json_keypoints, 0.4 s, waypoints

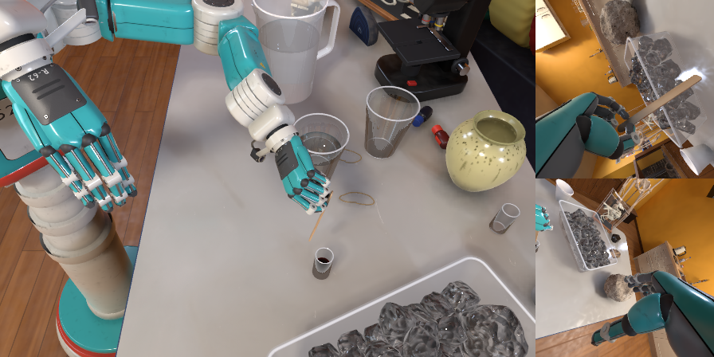R 430 -10 365, 0 0 -100, 100 0 0, 63, tips 10 -8 81, 14 69 82, 3 70 83, -8 70 80, -19 69 68. L 526 210 197, 74 42 -52, -54 84 -9, 1, tips 11 -23 72, 12 -39 72, 4 -29 44, -7 -27 39, -14 -27 35. Camera 696 -82 638, -44 46 -77, 71 70 1
{"right": {"points": [430.5, -9.3, 484.6, 388.6, -9.6, 364.7, 472.0, -9.5, 364.6], "thumb": [9.8, -7.6, 81.3], "index": [13.9, 69.4, 82.1], "middle": [2.6, 69.8, 82.7], "ring": [-8.3, 70.1, 80.3], "little": [-18.6, 68.6, 67.6]}, "left": {"points": [437.5, 159.4, 260.0, 520.7, 218.6, 196.2, 531.9, 201.3, 198.1], "thumb": [11.0, -23.3, 72.2], "index": [12.2, -38.9, 72.4], "middle": [4.2, -28.7, 43.9], "ring": [-6.6, -27.2, 39.2], "little": [-13.9, -26.9, 35.5]}}

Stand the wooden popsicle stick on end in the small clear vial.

{"right": {"points": [430.2, -9.6, 484.6, 388.4, -9.8, 364.7, 471.8, -9.8, 364.6]}, "left": {"points": [442.8, 175.5, 226.0, 536.8, 227.7, 171.8, 544.9, 209.4, 171.9], "thumb": [11.5, -27.4, 70.5], "index": [12.8, -35.2, 70.6], "middle": [4.2, -29.5, 43.3], "little": [-13.6, -27.0, 35.5]}}
